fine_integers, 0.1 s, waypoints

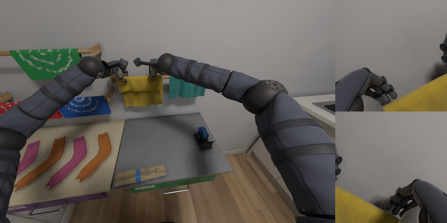R 733 86 1173, 44 29 -85, 86 12 50, 27, tips 15 26 124, 21 67 125, 4 68 125, -12 68 121, -27 70 109. L 714 225 1172, 51 -15 -85, -86 -12 -49, 27, tips 15 -26 124, 21 -67 126, 4 -67 125, -12 -69 122, -27 -70 109. Base. Head 0 39. Camera 136 0 1406, 78 0 -63, 0 -100 0
73343,8634,117348,18108,22251,7906,2667,1487,2582,12417,2102,6743,12550,384,6756,12506,-1224,6847,12145,-2746,7045,10950,71397,22484,117233,-20656,19007,-7282,2666,1487,-2564,12444,2134,-6723,12581,406,-6736,12492,-1231,-6875,12161,-2735,-7007,10915,0,0,0,-8,6808

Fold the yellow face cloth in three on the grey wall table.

73579,8648,117306,18609,22676,7238,2634,1501,2568,12419,2099,6750,12548,311,6772,12500,-1225,6845,12148,-2756,7061,10951,71650,22530,117171,-21254,19374,-6772,2540,1503,-2562,12445,2131,-6730,12580,406,-6698,12465,-1225,-6729,12053,-2754,-7004,10917,29,0,-2,-133,6773
